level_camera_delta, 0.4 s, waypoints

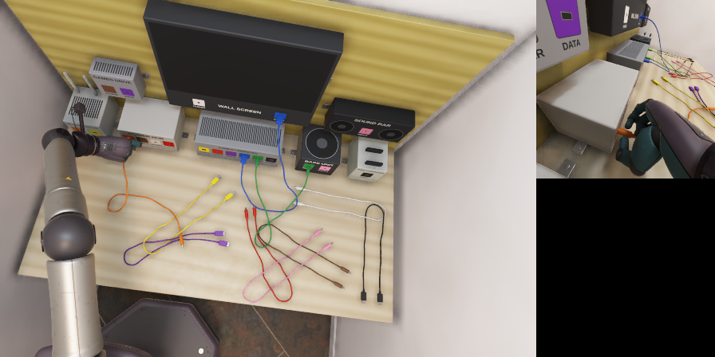R -343 1106 479, 6 90 43, 99 0 -14, 6, tips 17 32 106, 18 62 108, 6 44 65, -10 42 57, -22 41 52. Base. Camera 1158, 10 94 32, 99 -11 0

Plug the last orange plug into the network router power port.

R497479472499496500501t500500500i500501500m500499507r500499506l501499506 B500500500
